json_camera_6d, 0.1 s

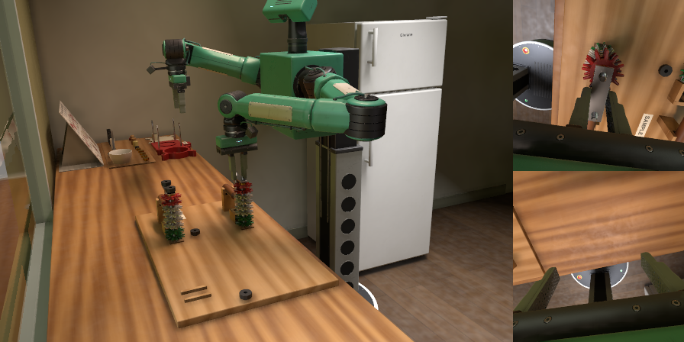R -285 -236 1710, 4 95 30, -32 -27 91, 110. L -52 12 1354, 6 95 29, -93 16 -34, 21. Base. Camera 580, -4 -95 -30
{"right": {"position": [-0.285, -0.236, 1.710], "rotation": [-0.945, 0.133, -0.299, -0.325, -0.270, 0.906], "gripper": 0.110}, "left": {"position": [-0.052, 0.012, 1.354], "rotation": [0.372, 0.251, -0.894, -0.926, 0.161, -0.341], "gripper": 0.021}, "base": [0.000, 0.000, 0.000]}

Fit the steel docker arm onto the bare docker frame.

{"right": {"position": [-0.285, -0.236, 1.710], "rotation": [-0.945, 0.133, -0.299, -0.325, -0.271, 0.906], "gripper": 0.110}, "left": {"position": [-0.051, 0.012, 1.354], "rotation": [0.372, 0.251, -0.894, -0.926, 0.161, -0.341], "gripper": 0.000}, "base": [0.000, 0.000, 0.000]}
